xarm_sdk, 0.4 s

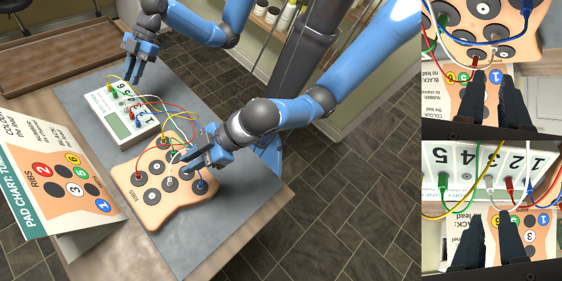R 543 -308 170, 63 11 -77, -18 98 0, 21. L 634 18 168, 52 -39 -76, 60 80 0, 21. Base. Camera 834 178 686, -48 -26 -84, -64 76 12
right.set_servo_cartesian([543.4, -307.8, 170.0, -179.8, 39.6, -169.3])
right.set_gripper_position(186)
left.set_servo_cartesian([634.1, 17.6, 167.9, -180.0, 40.5, 142.9])
left.set_gripper_position(186)
base.move(0.0, 0.0, 0.0)

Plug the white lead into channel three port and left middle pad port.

right.set_servo_cartesian([463.6, -322.7, 213.8, -180.2, 34.4, -169.6])
right.set_gripper_position(625)
left.set_servo_cartesian([569.0, 67.0, 210.6, -179.9, 35.0, 143.1])
left.set_gripper_position(547)
